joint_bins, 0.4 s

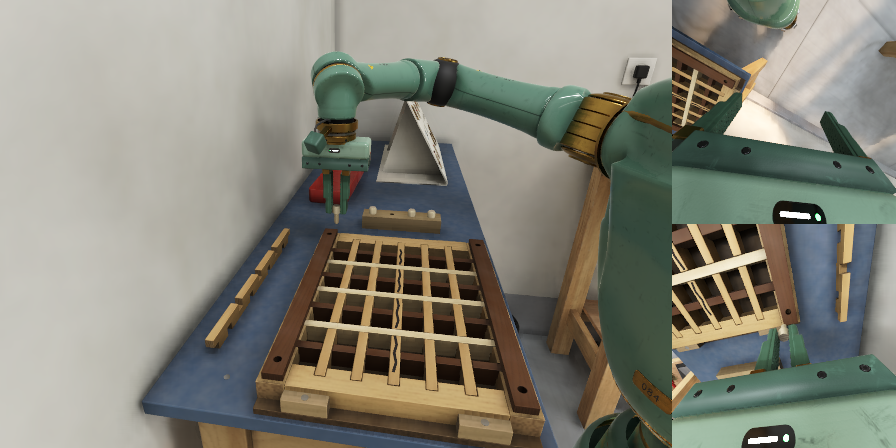R joints 125 62 -103 101 -117 113 -69, 525 -347 83, 0 0 -100, 94 -34 0, 15. L joints 130 52 -71 127 -107 140 -149, 357 207 220, 0 0 -100, 0 100 0, 110. Torso joints 194. Base. Camera 644 323 361, -16 -89 -42, -98 17 0

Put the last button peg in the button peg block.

147 183 123 172 112 151 107 0 128 128 128 128 128 128 127 255 128 128 128 128
